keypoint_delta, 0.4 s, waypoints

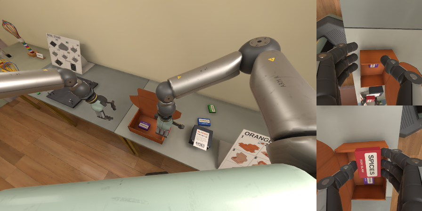R 39 614 277, 3 100 5, -39 6 -92, 41, tips 0 -30 145, 23 28 146, 0 28 147, -23 28 146. L -292 613 381, 30 95 3, 38 -14 91, 43, tips 0 31 145, 23 -30 147, 0 -30 147, -23 -30 147. Base. Head -5 54. Camera 767, 0 81 58, 100 0 0

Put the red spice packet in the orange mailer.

R441569544493501487502499514t500509498i500496499m500495499r500496499 L501501500501500504497501496t500500500i500500500m500500500r500500500 B500500500
